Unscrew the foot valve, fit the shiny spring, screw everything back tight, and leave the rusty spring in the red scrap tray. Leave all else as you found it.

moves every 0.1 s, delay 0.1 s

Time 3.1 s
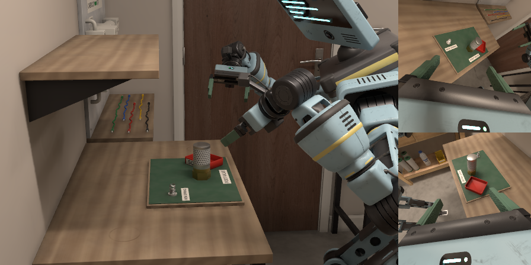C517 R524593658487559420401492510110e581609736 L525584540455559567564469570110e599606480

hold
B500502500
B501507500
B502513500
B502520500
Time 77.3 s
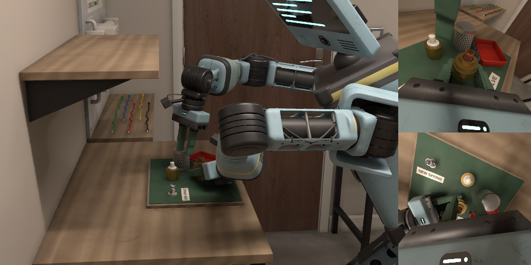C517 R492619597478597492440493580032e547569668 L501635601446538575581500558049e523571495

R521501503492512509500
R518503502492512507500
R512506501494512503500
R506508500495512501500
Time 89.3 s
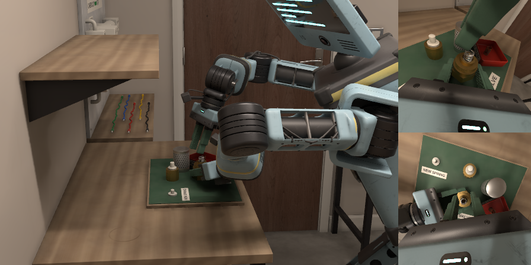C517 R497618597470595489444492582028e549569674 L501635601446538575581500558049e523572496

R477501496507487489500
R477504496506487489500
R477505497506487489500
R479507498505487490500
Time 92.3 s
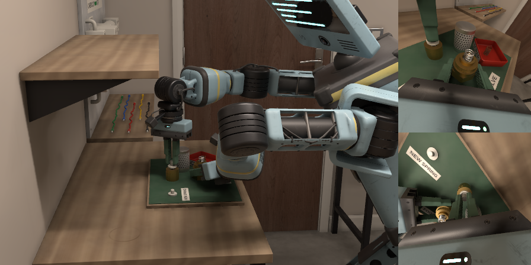C517 R481626595500600500406500534011e543574640 L501635601446538575581500558049e523572496

R505482501500481501500
R511479502500481500500
R519479503500481500500
R526482503500482500500
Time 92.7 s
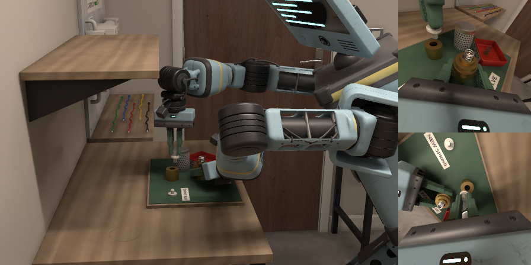C517 R486618596500600500400500506011e544570646 L501635601446538575581500558049e523572496

R530487505500482500500
R531491505500481499500
R528495504500481499500
R523499503500482500500
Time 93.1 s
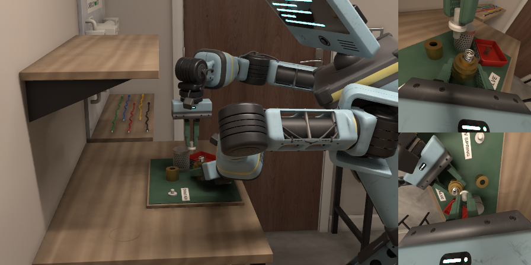C517 R498613598500600500402500479011e545567659 L501635601446538575581500558049e523572495

R515503502500482500500
R508505501500483499500e502500507
R503504500500489499500
hold
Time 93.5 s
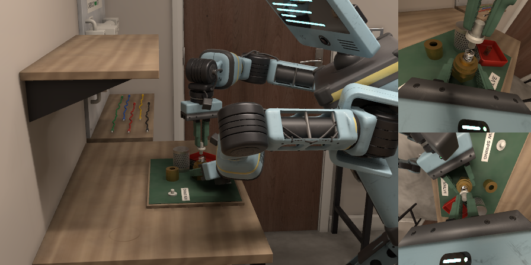C517 R502615598500600500410500457011e546567662 L501635601446538575581500558049e523571496

hold
hold
R500503500
R500506500
R500509500
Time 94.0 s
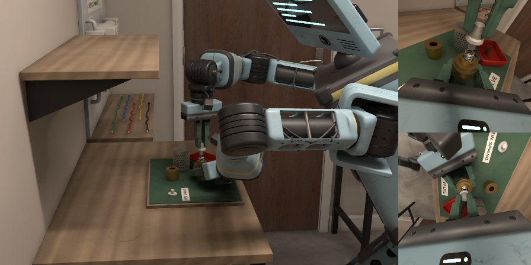C517 R502615598500600500410500457011e546568662 L501635601446538575581500558049e523571496

R500511500
R500510500
R500507500
R500504500
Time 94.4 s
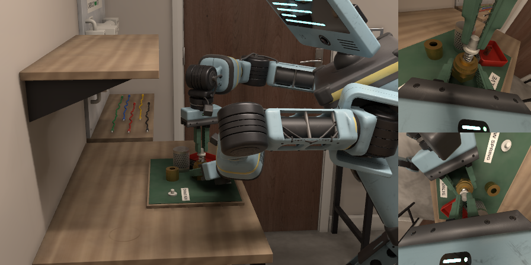C517 R502619598500600500410500457011e545570662 L501635601446538575581500558049e523571496

hold
hold
hold
R500500500500500500517
hold
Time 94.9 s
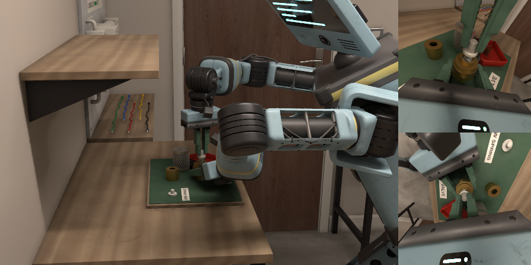C517 R502620598500600500410500457011e545571663 L501635601446538575581500558049e523571496

hold
hold
R500498500500496500500
R500495500500489500500
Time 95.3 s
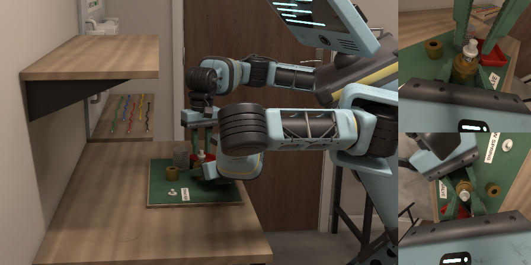C517 R502620598500600500410500456028e545570663 L501635601446538575581500558049e523571496

R498491500500483500522
R496487499500481500500
R490487498499481500500
R480491497500482500500
